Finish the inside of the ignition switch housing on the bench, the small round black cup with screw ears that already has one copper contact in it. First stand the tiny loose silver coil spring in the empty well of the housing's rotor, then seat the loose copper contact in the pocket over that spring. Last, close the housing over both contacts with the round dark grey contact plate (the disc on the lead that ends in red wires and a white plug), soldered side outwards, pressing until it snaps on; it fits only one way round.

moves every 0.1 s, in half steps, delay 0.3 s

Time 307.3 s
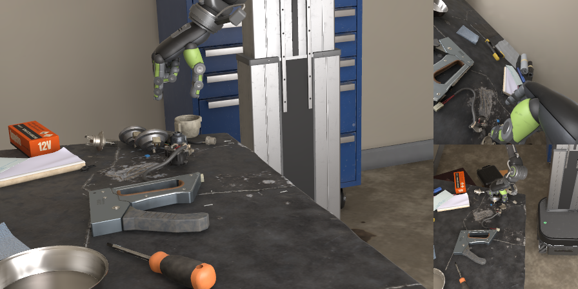C517 R479573567500600504401501486033t516517613i517583613m507550570r488546563l474544557e469502635

done
